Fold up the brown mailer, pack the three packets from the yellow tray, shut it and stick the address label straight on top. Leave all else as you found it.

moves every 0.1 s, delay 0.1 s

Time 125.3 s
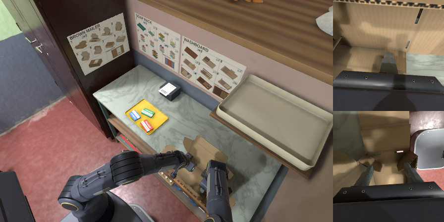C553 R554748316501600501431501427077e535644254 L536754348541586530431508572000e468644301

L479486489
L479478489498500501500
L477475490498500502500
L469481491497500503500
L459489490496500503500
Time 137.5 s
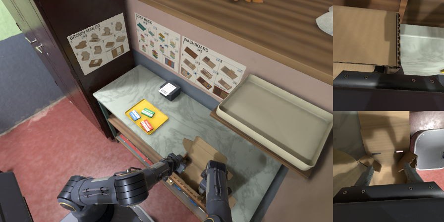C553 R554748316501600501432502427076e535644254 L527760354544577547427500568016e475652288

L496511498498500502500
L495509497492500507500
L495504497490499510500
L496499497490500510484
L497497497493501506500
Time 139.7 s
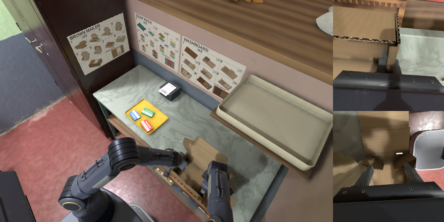C553 R556747314500600500432500427077e536644252 L525760353530590532427500568009e466644313

R504485491503504499460 L499499499500500500500
R501486490507508499460
R499491489510512500464
R498493488511514500500 L499500500
R498494488511514499500
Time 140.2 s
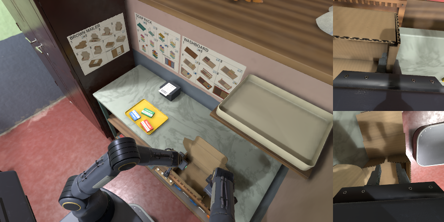C553 R558742309501600510424507436037e533639243 L525760353530590532427500568009e466644313

R498494488511515499500
R499494487511515498500
R499495487511515498500
R498497487510515497480
R499499488510515497500
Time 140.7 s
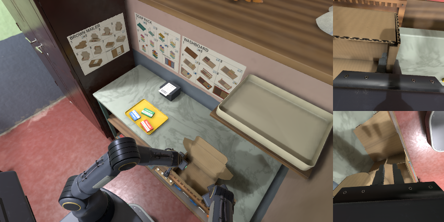C553 R557739302510595530409521464013e525631230 L525760353530590532427500568009e466644313

R499501487511516497500
R499503486511516497500
R499505485511516497500
R499508486512515497500
R499509487512514498500
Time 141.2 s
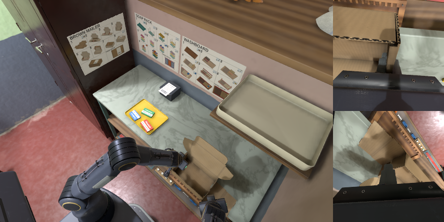C553 R558740295525588542405530494000e519628227 L525760353530590532427500568009e466644313

R498509486513514499500
R500508485514514499500
R501508484515513500500
R501509484515513501500
R501509484515512501500e521513514
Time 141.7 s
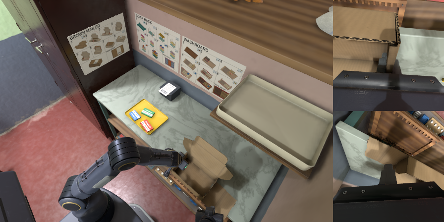C553 R558746287539574555408528528000e519629237 L525760353530590532427500568009e466644313

R500509484515511501500e526517516
R501509487515510502500e531522515
R502512489516510502500e537528516
R504519494515511502500
R507528499514511502500
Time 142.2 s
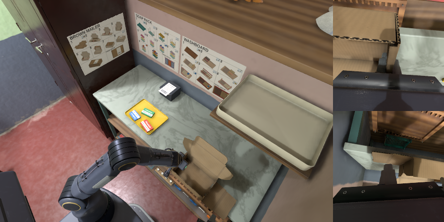C553 R559752280549558565416513552000e536642246 L525760353530590532427500568009e466645313

R509533504513512501500
R509534505513513500500
R505521504508508500500
R501508501503503500500
hold
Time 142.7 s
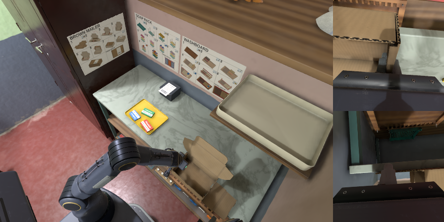C553 R563767281560547565427500568000e552666255 L525760353530590532427500568009e466644313

hold
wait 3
R498498501
hold
hold
hold
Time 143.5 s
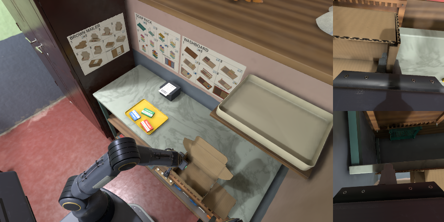C553 R563766282560547565427500568000e551665255 L525760353530590532427500568009e466644313

R505503507
R511506514500501500500
R514504516
R512498512
R507487506
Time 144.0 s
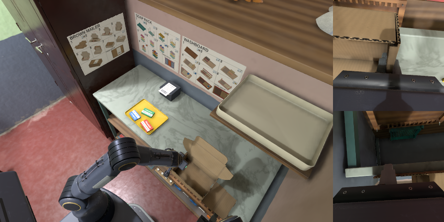C553 R568768287561547564427500569000e550664257 L525760353530590532427500568009e466644313

R503477501
R499471499500499500500
R497469500501498501500
R495468503501496502500
R493467506501494503510
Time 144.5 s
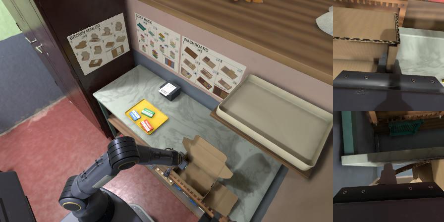C553 R568756288559547566426499567000e541648248 L526760353531590531427502568009e465644314

R489469511501491506509
R484473516501488509518
R482478519500487511500
R483484519499487513527
R488490518498489513500
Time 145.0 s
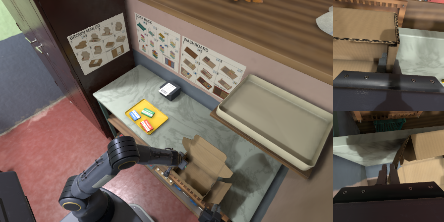C553 R563743294541553575417488554008e530635235 L525760353530590531427501568009e465644314

R494495516496491513514
R506498518494494511500e501500499
R517499521493498509505
R520500523492500508500
R520500522492500508503
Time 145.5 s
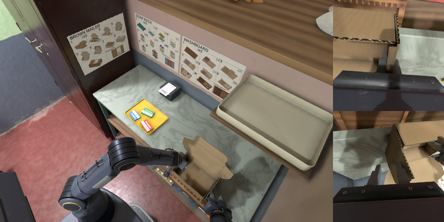C553 R565740305517566573415473545036e529634232 L525760353530590532427500568009e466645313

R512500522493499508500
R502502520493499509500
R491504518494498510500
R486506516495498511500
R485508513497498510500
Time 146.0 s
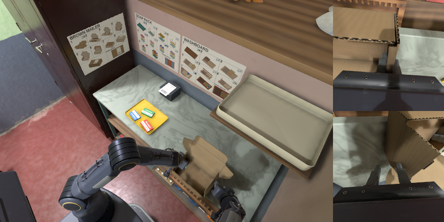C553 R568742315504577564418465546039e529636245 L525760354529590532426499567009e466645313

R485509511498498507507
R488509509496501502500
R489510508492504498509
R489512505490506494500
R491513503489507490500
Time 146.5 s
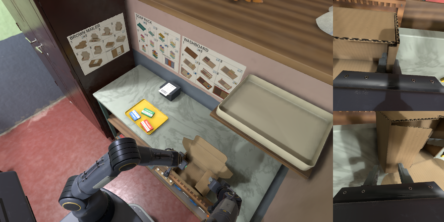C553 R564746320499582558421464550047e527637253 L525760354529590533426499568009e466645312

R494514500489508489500
R496514499489508489493
R497515497490508489500
R498515496491506490485
R500516495493505493500
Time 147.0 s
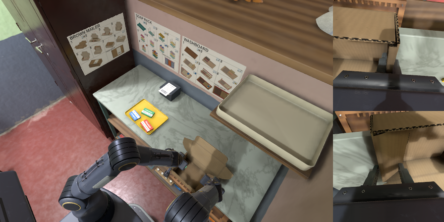C553 R561753321522589540424489565047e513637268 L525760353529590532427499568009e466645313

R502515495495504495487
R499514497
R499513498499500500488
R500508497
R501507496499500500490
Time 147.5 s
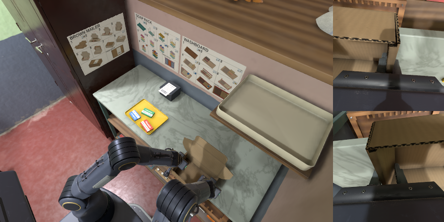C553 R562759319531590532427500569028e509640275 L525760353530590532427500568009e466645313

R501507495499500500490
R502507495499500500490
R502507495498501499490
R503508494498501499490
R502510495498500499490
